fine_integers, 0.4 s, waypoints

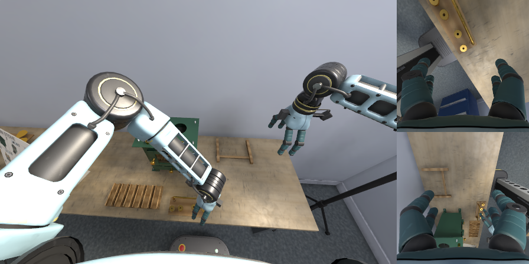R 457 -266 383, -1 2 -100, -100 -1 1, 101, tips 19 -59 131, 19 59 131, -19 59 131, -19 -59 131. L 276 -20 169, 1 0 -100, 87 -50 1, 112, tips 18 65 131, 19 -66 131, -19 -66 131, -19 66 131. Base. Camera 132 7 782, 64 4 -77, 6 -100 0
45712,-26644,38329,-22236,22085,309,10119,1887,-5856,13078,1857,5883,13111,-1857,5939,13101,-1857,-5875,13118,27610,-2000,16872,27172,15686,59,11170,1812,6541,13077,1857,-6590,13092,-1857,-6617,13100,-1857,6613,13082,0,0,0

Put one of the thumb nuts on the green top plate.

45534,-27245,38248,-22197,22061,350,10164,1887,-5878,13072,1857,5936,13062,-1857,5905,13058,-1857,-5931,13089,27450,-2491,16907,27189,15687,89,11170,1818,6560,13070,1857,-6591,13076,-1857,-6575,13084,-1857,6562,13060,-5,-30,-6
